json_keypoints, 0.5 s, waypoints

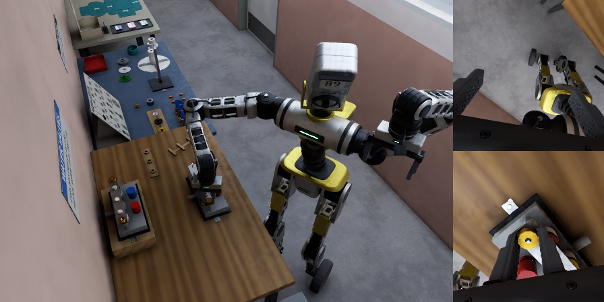R 412 -252 967, 0 0 -100, 53 -85 0, 25. L 273 296 1380, 0 0 -100, 0 -100 0, 110. Base. Camera 1062 353 2097, -56 -44 -70, -59 80 -3
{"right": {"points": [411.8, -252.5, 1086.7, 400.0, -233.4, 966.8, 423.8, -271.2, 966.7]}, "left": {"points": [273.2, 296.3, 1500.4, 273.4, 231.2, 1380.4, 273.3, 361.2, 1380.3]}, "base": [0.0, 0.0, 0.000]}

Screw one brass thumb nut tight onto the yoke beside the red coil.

{"right": {"points": [412.3, -253.0, 1086.7, 418.3, -235.6, 966.7, 406.7, -270.3, 966.7]}, "left": {"points": [273.4, 296.3, 1500.3, 273.5, 231.2, 1380.4, 273.4, 361.2, 1380.2]}}
